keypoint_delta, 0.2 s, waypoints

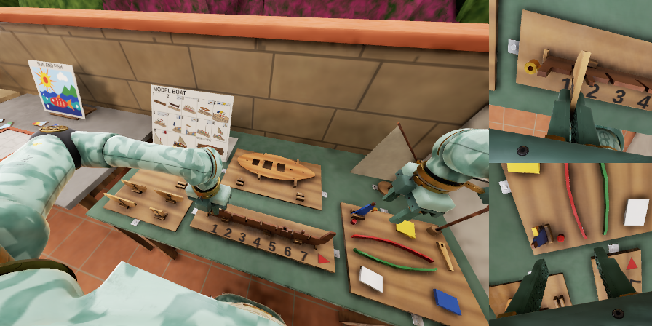R 397 403 207, 0 100 0, -28 0 -96, 55. L -94 472 238, 0 100 0, 96 0 -28, 4. Base. Head 17 47. Camera 572, 0 73 68, 100 0 0

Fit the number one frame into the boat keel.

R500500500501500500500500500 L499504500498500501506500499 B500500501
